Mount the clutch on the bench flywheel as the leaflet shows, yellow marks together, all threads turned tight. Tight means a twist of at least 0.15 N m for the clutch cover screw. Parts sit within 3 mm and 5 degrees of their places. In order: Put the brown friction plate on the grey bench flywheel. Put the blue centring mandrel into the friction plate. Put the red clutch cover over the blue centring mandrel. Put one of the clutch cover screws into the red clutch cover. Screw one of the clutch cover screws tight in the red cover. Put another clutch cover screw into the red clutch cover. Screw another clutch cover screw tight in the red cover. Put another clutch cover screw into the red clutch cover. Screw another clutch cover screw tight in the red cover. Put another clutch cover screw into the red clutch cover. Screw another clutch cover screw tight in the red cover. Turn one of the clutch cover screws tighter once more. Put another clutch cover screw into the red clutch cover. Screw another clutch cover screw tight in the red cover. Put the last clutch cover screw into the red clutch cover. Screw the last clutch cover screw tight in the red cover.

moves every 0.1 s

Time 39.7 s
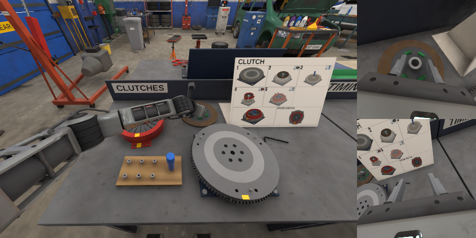C544 R634551306507564576600500491060e618567215 L528599372546559567582499443052e440557299 E500544

L502515507
L501510503
L500505501
hold
hold
L500500500500500500460
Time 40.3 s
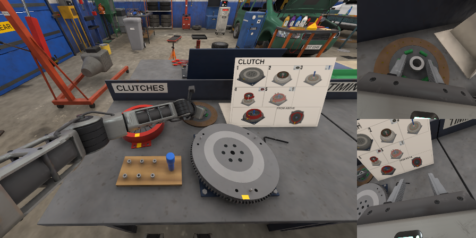C544 R634551306507564576600500491060e618567216 L529602374546558567582500443052e443559299 E500544

L500500500500500500460
L500500500500500500460
L500500501500500500490
L500500501500500500490
L500500501500500500490
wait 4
L500490500
L500480500
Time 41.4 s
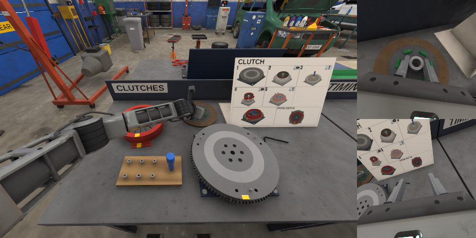C544 R634551306507564576600500491060e618567215 L529602374546559567582499443036e443559299 E500544

L502468499501501500500
L503463495501504499500
L505456487501508499500e486477507
L508453477501511499500e484475507
L514465460501513500500e484484503
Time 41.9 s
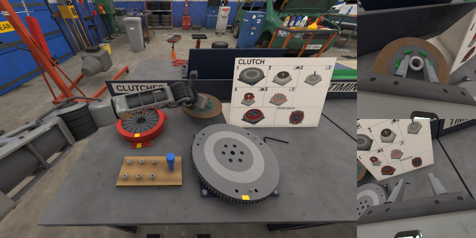C544 R634551306507564576600500491060e618567215 L530583368552559561576499435036e437549302 E500544

L518483446501513500500e487497499
L520494439501513499500e491505497
L520496438500513499500e494506497
L520497437500513499500e499506498
L520497438501513499500e502505499
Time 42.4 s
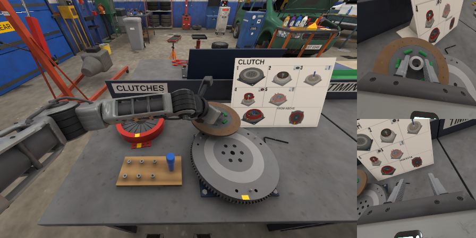C544 R634551306507564576600500491060e618567215 L540579338565559548559500419036e433550301 E500544

L519498438500513499500e506506499
L518498440500512499500e509506499
L516500449500511499500e510507499
L512505462500509500500e508509498
L507511477500505500500e505510497
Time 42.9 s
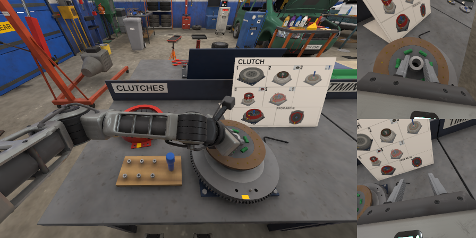C544 R634551306507564576600500491060e618567215 L549580310574559533542500409036e437554300 E500544

L503515487e503511496
L501515495e500510496
L500510498e499507497
L500504500e499504498
Le499502499
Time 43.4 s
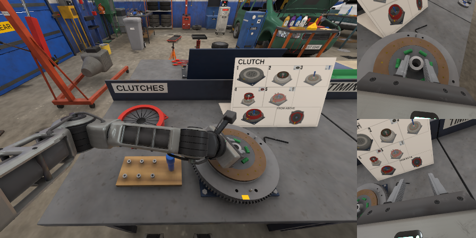C544 R634551306507564576600500491060e618567215 L550587307574559532540500408036e438558299 E500544

hold
hold
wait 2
L499500498500500499500
L499501497
L498503498500500499500
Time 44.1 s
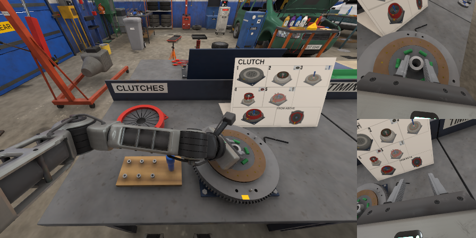C544 R634551306507564576600500491060e618567215 L550588306574558532540499408036e438559298 E500544

L499502499
hold
hold
hold
L500498500
L500497500
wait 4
L500499500
L499500500
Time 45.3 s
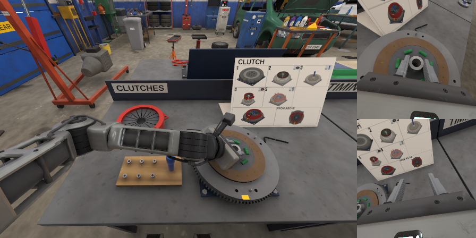C544 R634551306507564576600500491060e618567215 L550588306575558532540499408036e438560298 E500544

hold
L499500499
hold
hold
L499498500
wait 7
L500500500500500500517
hold
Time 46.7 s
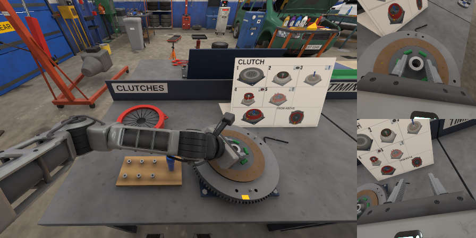C544 R634551306507564576600500491060e618567215 L550588307575558532540500408052e437560298 E500544

hold
R500500500
hold
hold
L499499499
L495489497
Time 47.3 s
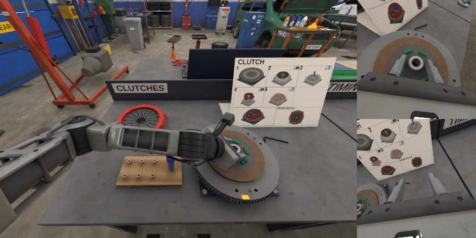C544 R634551306507564576600500491060e618567215 L549588306575558532540499408052e437560298 E500544

L491478496500500500504
L487472495500501500500
L483471495500502500500
L469477494499506501500e467477501
L454483493499510502500e448470495
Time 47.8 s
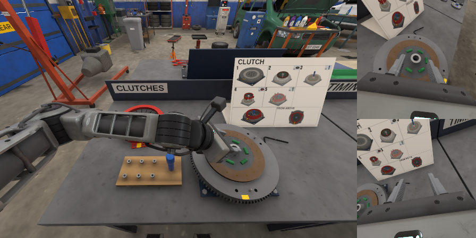C544 R634551306507564576600500491060e618567215 L538574303576559527534499406056e428552300 E500544

L444486492499512502500
L440489491500513502500
L439492491500514502500
L438496491499514502500
L439499492499513502500
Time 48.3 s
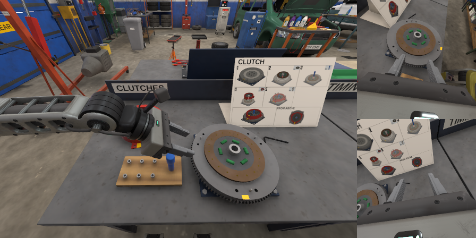C544 R634551306507564576600500491060e618567215 L506570299578562509512499401056e395537285 E500544

L442503492500513502500
L456514493500513502500
L472523495500511502500
L485524498500507501500
L493518499500504501500
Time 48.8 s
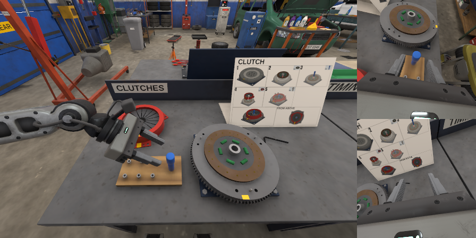C544 R634551306507564576600500491060e618567215 L488578296577564495494500400056e381537268 E500544

L498510499
L500504500
hold
hold
hold
L508507500500501500500
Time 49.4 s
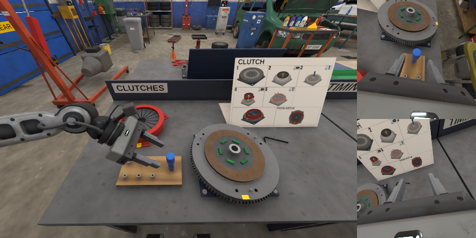C544 R634551306507564576600500491060e618567216 L489580296576565494493500400056e382538268 E500544

L516513500e511504516
L519515500
L516513499
L512511499
L509508499
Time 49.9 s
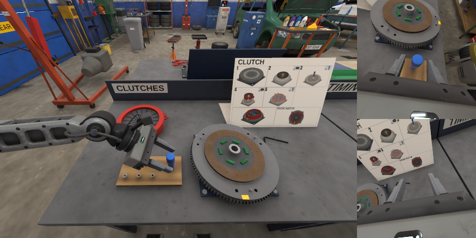C544 R634551306507564576600500491060e618567215 L497587295576564494492500400056e387542275 E500544

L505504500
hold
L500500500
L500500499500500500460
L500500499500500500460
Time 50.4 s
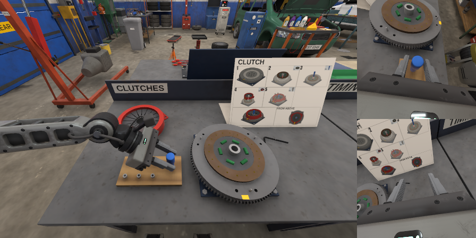C544 R634551306507564576600500491060e618567215 L498588295576564494492500400026e388543276 E500544

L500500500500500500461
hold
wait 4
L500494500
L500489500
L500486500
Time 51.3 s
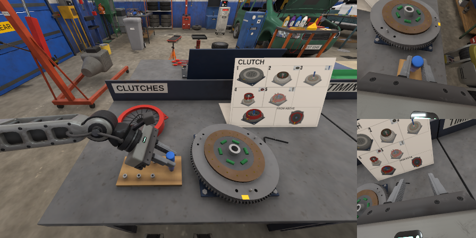C544 R634551306507564576600500491060e618567215 L498586295576565494492500400025e388542276 E500544

L500485500
L503481501499498499500
L509476503500496499500
L524472505500493500500
L538470508500492500500e528482533
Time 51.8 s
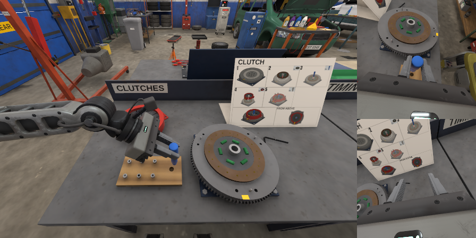C544 R634551306507564576600500491060e618567216 L503574297577564498498499400025e391537280 E500544

L549471510500491500500e541482540
L555474512500490500500e550485540
Re500500500 L557481512500489500500e557489536
L557488512500489499500e559492530
L556494511500490499500
